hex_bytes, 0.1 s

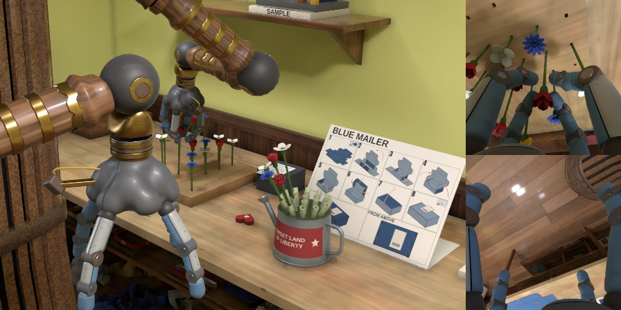R -137 489 856, 0 100 0, 49 0 87, 195, tips 0 -110 179, 109 0 179, 0 109 179, -109 0 179. L -156 645 1981, -10 98 19, -29 15 -94, 30, tips 0 25 178, 24 0 178, 0 -24 178, -25 0 177. Camera 816, 1 34 94, 100 -2 0

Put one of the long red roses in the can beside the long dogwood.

80080080080080080000080080080080080080080080080080080080080482488C800800800E5D8007DF8087DD80080280082E80182C800802
